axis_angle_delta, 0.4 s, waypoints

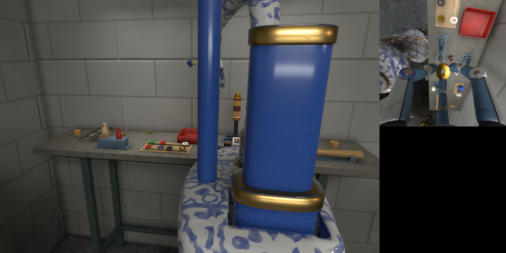R 408 186 278, 2 0 -100, 91 -42 1, 28, tips 0 -21 146, 19 12 146, -20 12 146. Base. Camera -646 91 431, 94 17 -28, 17 -98 -1

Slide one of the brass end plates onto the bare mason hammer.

position: -0.2 -1.1 -1.0; rotation: -0.77 0.52 -0.36 0.3; gripper: 1.3; thumb: 0.0 0.5 -0.2; index: -0.5 -0.3 -0.2; middle: 0.5 -0.4 -0.2
base: 0.0 0.0 0.0
